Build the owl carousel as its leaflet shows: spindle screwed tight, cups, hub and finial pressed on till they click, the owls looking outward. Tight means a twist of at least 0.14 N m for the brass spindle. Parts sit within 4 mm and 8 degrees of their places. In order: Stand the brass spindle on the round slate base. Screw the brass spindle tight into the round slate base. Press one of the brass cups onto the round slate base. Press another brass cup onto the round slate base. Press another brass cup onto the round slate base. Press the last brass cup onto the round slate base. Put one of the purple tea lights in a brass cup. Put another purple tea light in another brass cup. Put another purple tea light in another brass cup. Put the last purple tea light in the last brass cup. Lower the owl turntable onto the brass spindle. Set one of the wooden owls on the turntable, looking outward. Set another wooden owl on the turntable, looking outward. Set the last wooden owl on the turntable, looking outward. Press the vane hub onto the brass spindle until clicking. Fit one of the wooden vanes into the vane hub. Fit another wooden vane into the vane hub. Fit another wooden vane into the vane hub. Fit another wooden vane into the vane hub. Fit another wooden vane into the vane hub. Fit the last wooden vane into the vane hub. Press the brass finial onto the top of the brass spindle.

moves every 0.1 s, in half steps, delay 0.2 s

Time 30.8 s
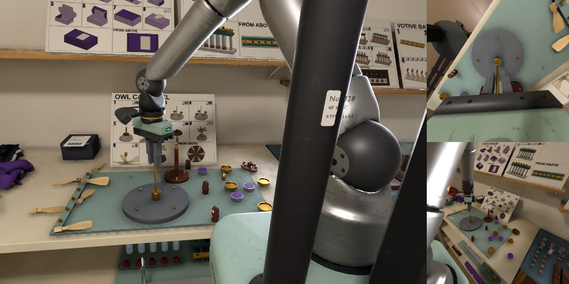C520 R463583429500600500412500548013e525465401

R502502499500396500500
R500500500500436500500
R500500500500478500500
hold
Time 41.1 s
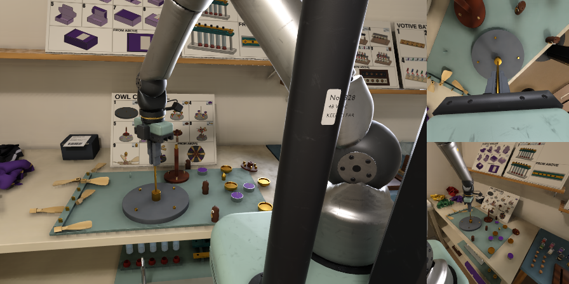C520 R463583429500600500572500431005e506464378

R500500500500604500500
R500500500500564500500
R500500500500522500500
R500500500500504500500
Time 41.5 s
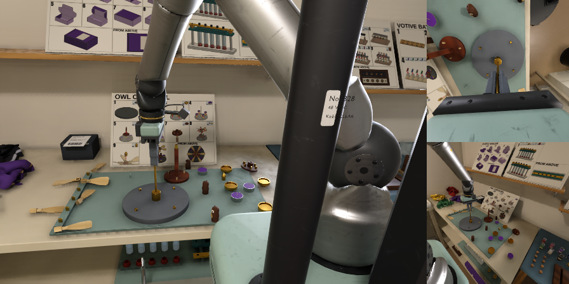C520 R463583429500600500497500400005e500466371

hold
R500500500500500500514
R500500500500500500507
hold
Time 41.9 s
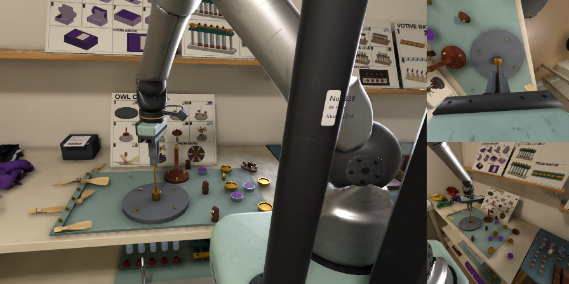C520 R463583429500600500487500401005e499466370

hold
hold
hold
R498504501498490481532
R496508500496482460500
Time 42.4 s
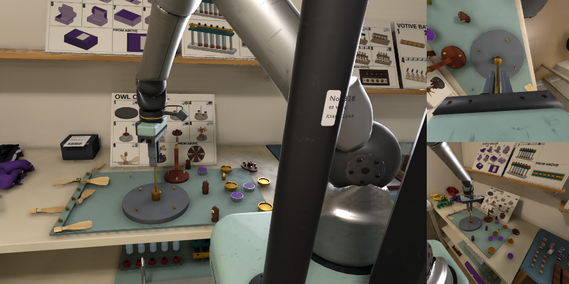C520 R463583429500600500487500401012e499466370

R494510501499478452500
R498510501501476452500
R500514500503474451500
R499522498504472453500
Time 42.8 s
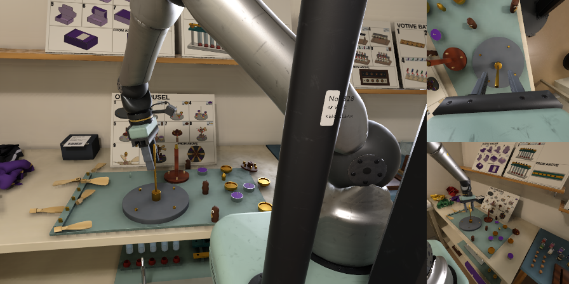C520 R462585429523597500499500400044e490475368

R498538496507466465500
R497558499505456476500
R502576499503452488500
R507584501503454497500
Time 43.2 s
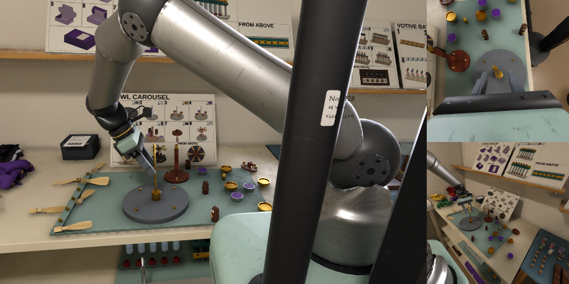C520 R462590429553584512521500402044e478490364

R510572504500470500500
R511554506
R507532506
R502510499501500502500
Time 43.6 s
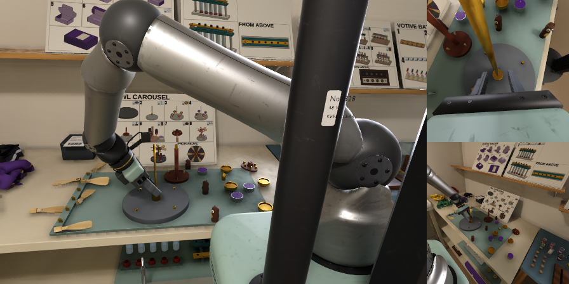C520 R463607429551581529550500414044e473498359

hold
hold
R500500500500500500477
hold
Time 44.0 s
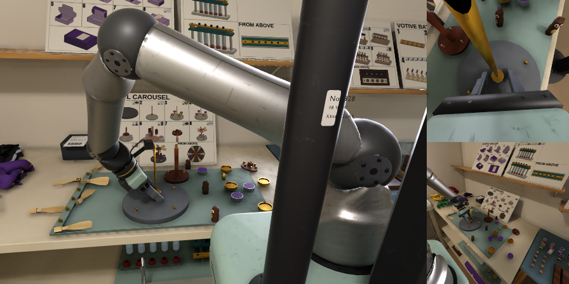C520 R464611429550581530551500414044e472500359

hold
hold
R500500500500500500495
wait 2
R500500500500516500500
R500498500500532500500
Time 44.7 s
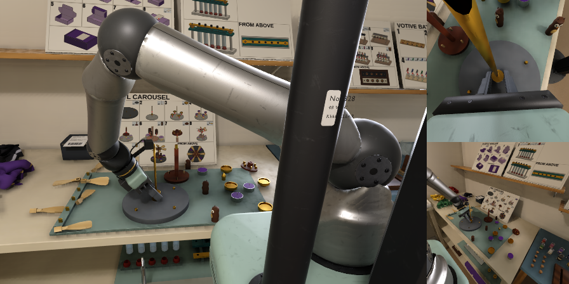C520 R464611429550581530551500414026e472500359

R500498500500538500500
R500498500500538500500
R500500500500538500500
R500500500500536500500
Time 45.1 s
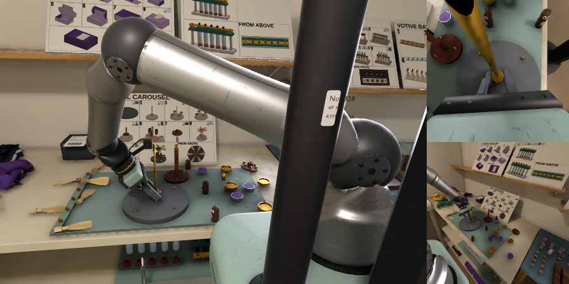C520 R464611429556581518531500405026e472503363

R500500500500524500500
hold
hold
R498500501502518499500
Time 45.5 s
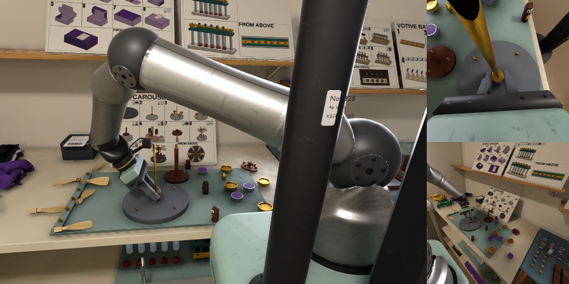C520 R464611429558581506511500401026e472506369

R497500499502534499500
R497500499501540502500
R500500500501538502500
R500500500500538500500
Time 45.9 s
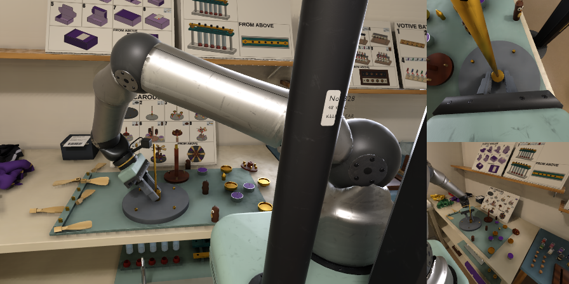C520 R464611429559581497494500400026e472508372

R500500500500536500500
R502500499500524500500
hold
hold
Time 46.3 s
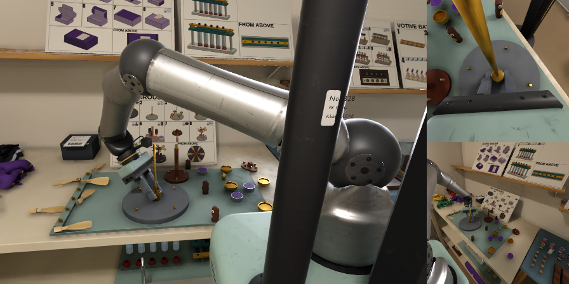C520 R464611428556581481469500405026e473510378

R501500502500502500514
hold
hold
hold
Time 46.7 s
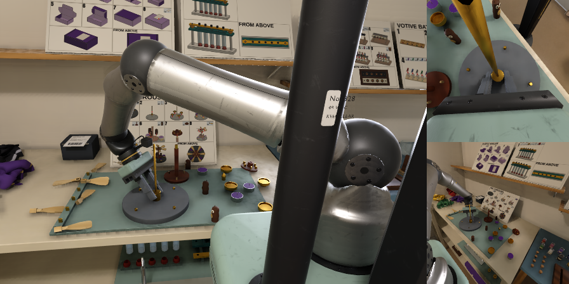C520 R464611428555581480467500406039e473510379

hold
hold
R483486505
R466472506500496500500
R457466486502480504500
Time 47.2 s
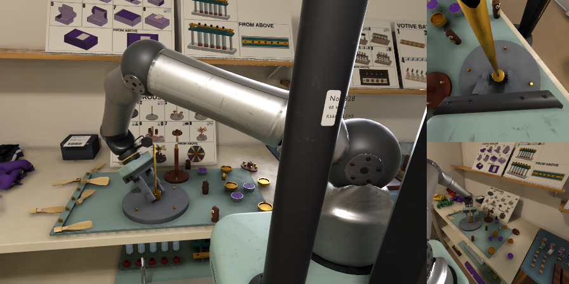C520 R464610429555581480466500406040e473511380

R455468456503464507524
R463480429503450512500
R482494421502438514500
R520498430498430516500
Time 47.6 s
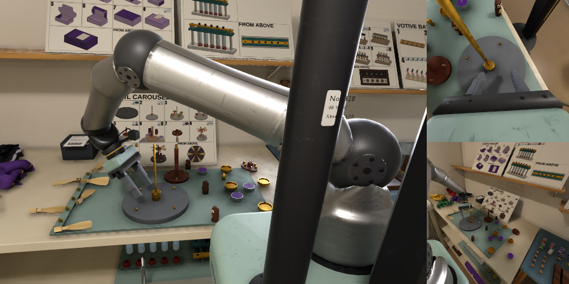C520 R454603423555583492485500401064e473507374

R559500451495428515500
R582500483494424516500
R586500507492422517500
R582500530489424515500
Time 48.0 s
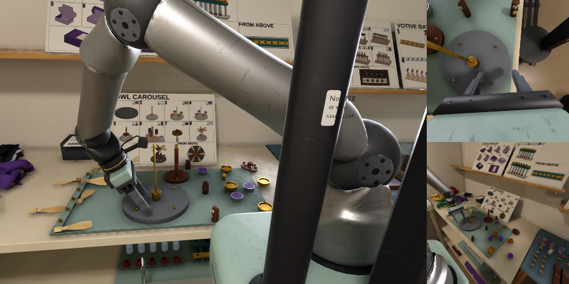C520 R461604410541589517538500408064e478489355

R577500543488424512500
R571500550487422510500
R566500552484422509500
R561500552483428505500
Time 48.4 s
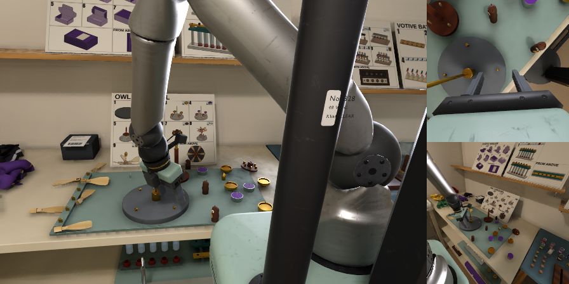C520 R479604417518595527584500446064e491472360

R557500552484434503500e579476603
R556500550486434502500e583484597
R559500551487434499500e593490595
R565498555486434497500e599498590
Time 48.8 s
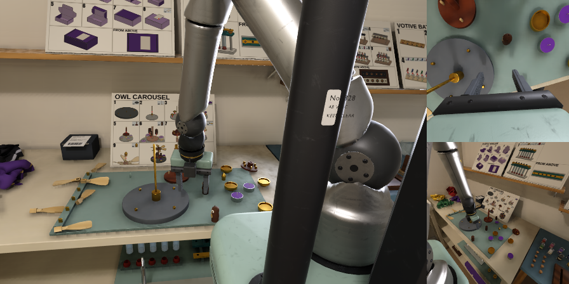C520 R492604428501598520600500497064e508464382

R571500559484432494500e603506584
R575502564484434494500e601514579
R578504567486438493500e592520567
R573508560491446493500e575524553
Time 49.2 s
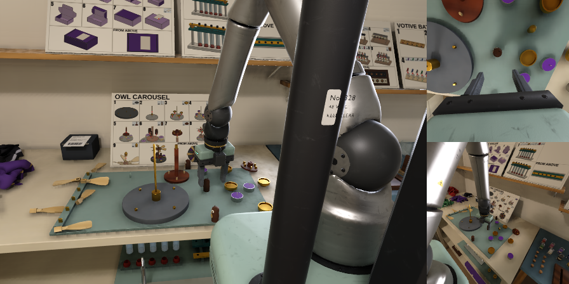C520 R507604441497600508588499547064e529463402

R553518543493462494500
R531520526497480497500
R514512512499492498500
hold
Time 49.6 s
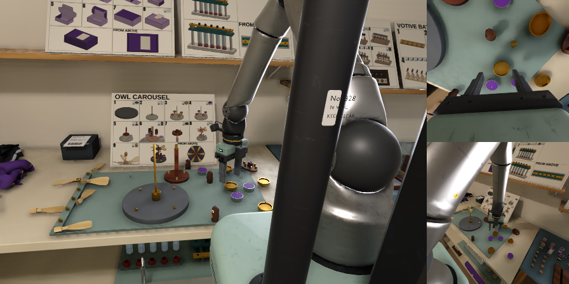C520 R520606452499600500567501574064e545468414

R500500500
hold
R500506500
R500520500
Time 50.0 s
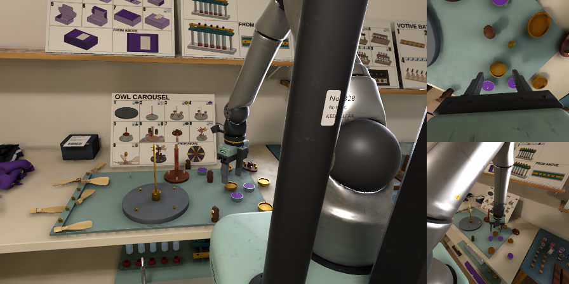C520 R522607453500600500565500576064e546470416

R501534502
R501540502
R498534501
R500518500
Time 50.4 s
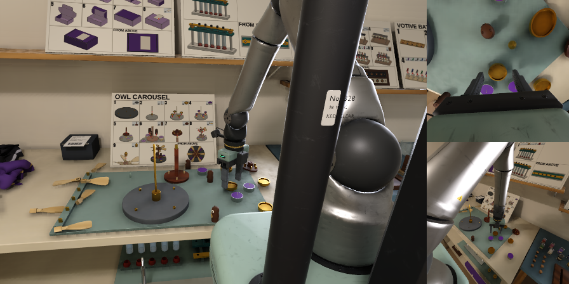C520 R522612453500600500565500576064e545472418

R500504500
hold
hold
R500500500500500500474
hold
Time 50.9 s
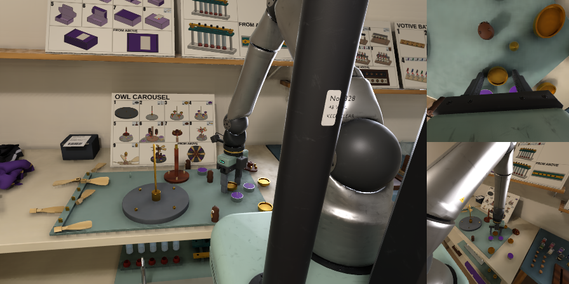C520 R522616453500600500565500576064e543475421

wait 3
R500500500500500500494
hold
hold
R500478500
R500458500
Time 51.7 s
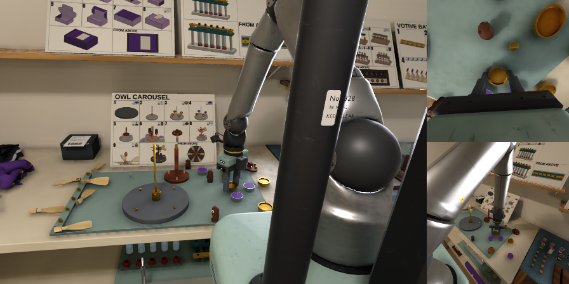C520 R521616453500600500565500576043e543475421

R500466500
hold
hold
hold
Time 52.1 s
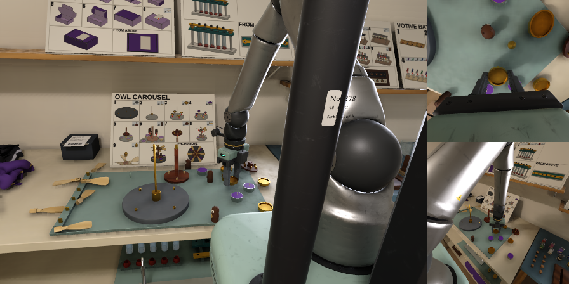C520 R522610453500600500565500576043e545471417

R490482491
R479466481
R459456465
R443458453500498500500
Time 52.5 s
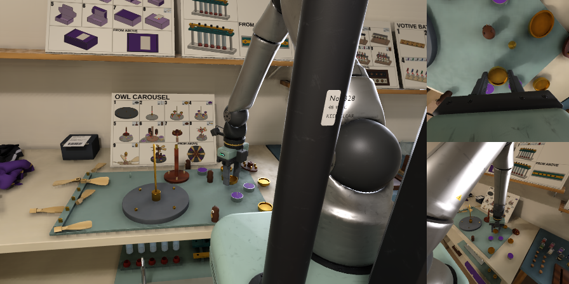C520 R521609452500600500566500576043e545470416

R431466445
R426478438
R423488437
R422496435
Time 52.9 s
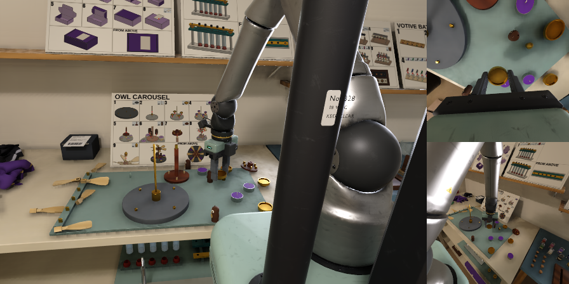C520 R509600443500600500565500576043e539464407

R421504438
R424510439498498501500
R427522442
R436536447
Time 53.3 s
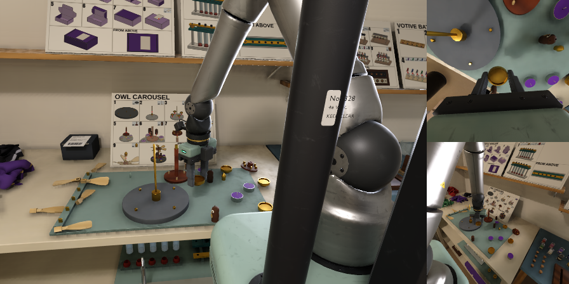C520 R492599429500600500565500576043e528462400

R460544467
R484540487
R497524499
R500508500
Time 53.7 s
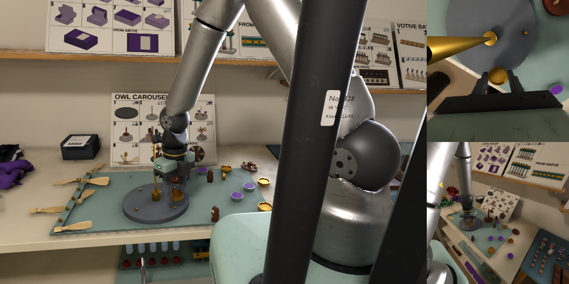C520 R478606418500600500564500577043e516467398

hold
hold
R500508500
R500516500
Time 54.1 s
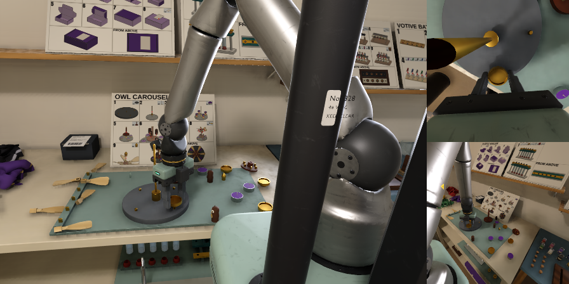C520 R478609418500600500564501577043e514469399

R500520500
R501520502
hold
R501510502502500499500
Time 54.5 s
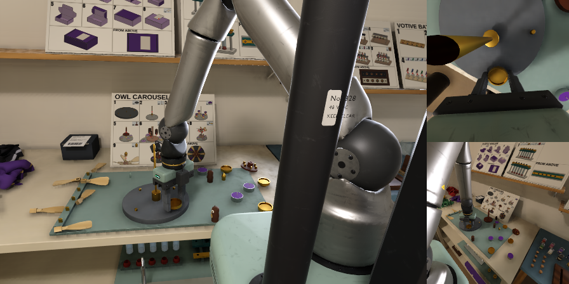C520 R478611417500600499564501577043e513471400

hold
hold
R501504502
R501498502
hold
